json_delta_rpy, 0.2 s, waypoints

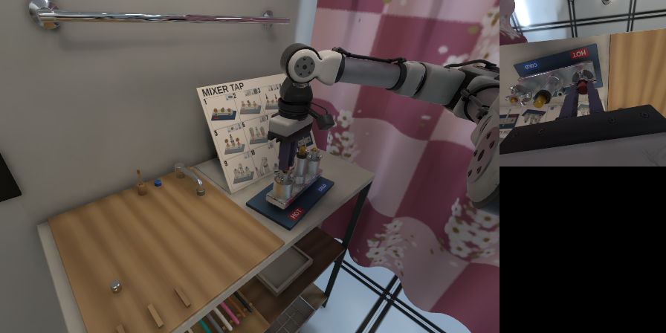R 611 -18 142, -1 -1 -100, -30 95 0, 18. Base. Camera 232 351 451, 70 -49 -53, -54 -84 5

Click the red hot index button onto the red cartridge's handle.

{"arm": {"position": {"x": 0.0, "y": 0.0, "z": -4.8}, "rotation": {"roll": -0.2, "pitch": 0.2, "yaw": -0.1}, "grip": 0.00}, "base": {"forward": -0.1, "left": 0.0, "turn_left": 0.0}}
